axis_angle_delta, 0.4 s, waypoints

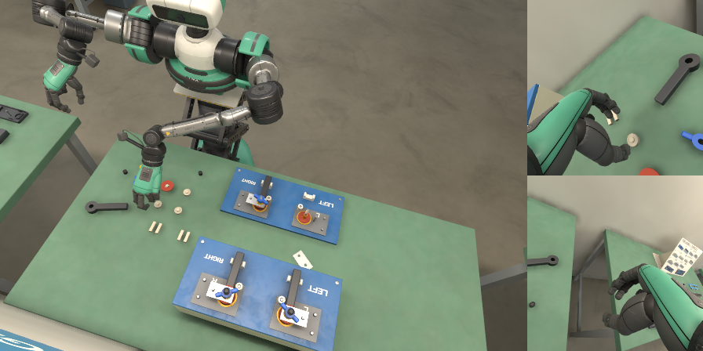R 437 -264 261, 1 0 -100, 86 -50 1, 29, tips 15 25 125, 24 69 126, 6 68 125, -10 40 66, -21 39 60. L 582 15 83, -1 0 -100, -100 2 1, 53, tips 15 -13 124, 24 -81 126, 6 -81 125, -10 -40 66, -22 -39 60. Base. Camera 949 427 990, -52 -7 -85, -27 96 8

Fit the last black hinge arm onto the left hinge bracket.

right position: 0.0 0.0 0.0; rotation: 0.96 0.13 0.26 0.1; thumb: 0.0 0.0 0.0; index: 0.0 0.0 0.0; middle: 0.0 0.0 0.0; ring: 0.0 0.0 0.0; little: 0.0 0.0 0.0
left position: 4.4 -14.4 -3.5; rotation: 0.01 -0.02 1.00 19.8; gripper: 5.3; thumb: -0.1 0.0 0.0; index: 0.0 0.0 0.0; middle: 0.0 -0.1 0.0; ring: 0.0 0.0 0.0; little: 0.0 0.0 0.0
base: 0.0 0.0 0.0
